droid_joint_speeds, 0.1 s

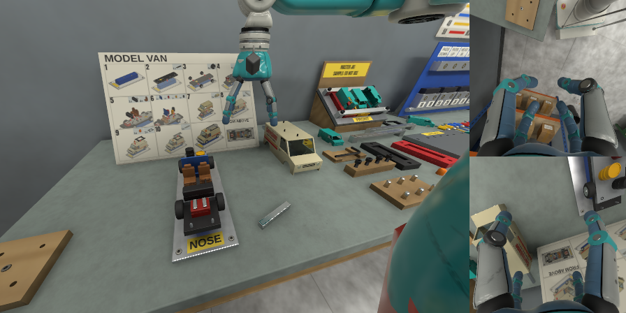R joints 59 75 -55 115 88 -89 53, 409 -334 138, 0 0 -100, 100 -2 0, 126, tips 0 -73 123, 73 0 123, 0 73 123, -73 0 123. L joints 116 81 -105 127 -68 75 -80, 354 279 240, 0 0 -100, -78 -62 0, 44, tips 0 29 123, 29 0 123, 0 -28 123, -29 0 123. Torso joints 486. Base. Head -41 32. Camera 145 -58 251, 64 -55 -53, -65 -76 0

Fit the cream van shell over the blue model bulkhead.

[-0.25, 0.58, 0.01, -0.12, 0.19, 0.30, -1.35, 0.00, 0.000, 0.000, 0.000, 0.000, 0.000, 0.000, 0.000, 0.000, 0.000, 0.000, 0.000, 0.000, -0.01, 0.00, 0.00, -0.01, 0.00, 0.00, -0.01, 0.65, 0.000, 0.000, 0.000, 0.000, 0.000, 0.000, 0.000, 0.000, 0.000, 0.000, 0.000, 0.000, 0.000, 0.000, 0.000, 0.00, 0.00, 0.00]
